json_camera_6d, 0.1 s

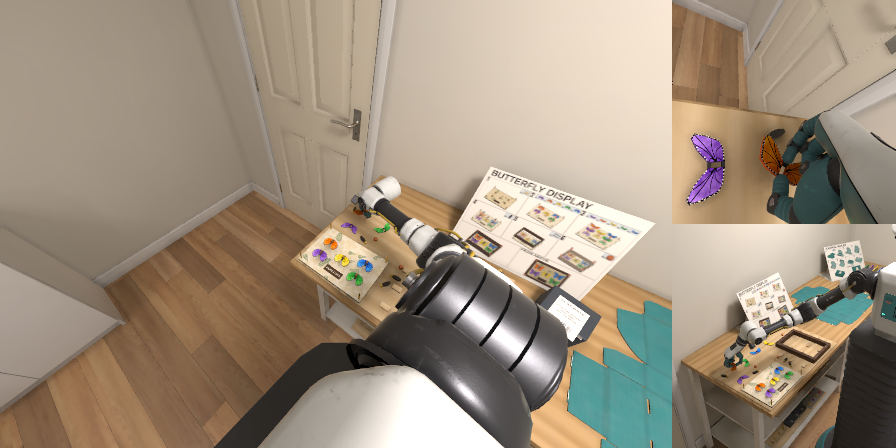R 115 -44 955, 1 68 73, -35 -69 64, 6, tips 18 32 107, 18 61 108, 6 45 64, -10 42 58, -22 41 52. Base. Head -46 49. Camera 739, 0 -66 -75
{"arm": {"position": [0.115, -0.044, 0.955], "rotation": [-0.937, 0.263, -0.229, -0.349, -0.686, 0.639], "gripper": 0.006, "thumb": [0.018, 0.032, 0.107], "index": [0.018, 0.061, 0.108], "middle": [0.006, 0.045, 0.064], "ring": [-0.010, 0.042, 0.058], "little": [-0.022, 0.041, 0.052]}, "base": [0.000, 0.000, 0.000], "head": [-0.800, 0.849]}

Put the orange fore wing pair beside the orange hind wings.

{"arm": {"position": [0.086, -0.049, 0.926], "rotation": [-0.983, 0.144, -0.110, -0.180, -0.706, 0.685], "gripper": 0.000, "thumb": [0.018, 0.034, 0.105], "index": [0.018, 0.057, 0.106], "middle": [0.006, 0.045, 0.064], "ring": [-0.010, 0.041, 0.059], "little": [-0.021, 0.040, 0.053]}, "base": [0.000, 0.000, 0.000], "head": [-0.799, 0.849]}
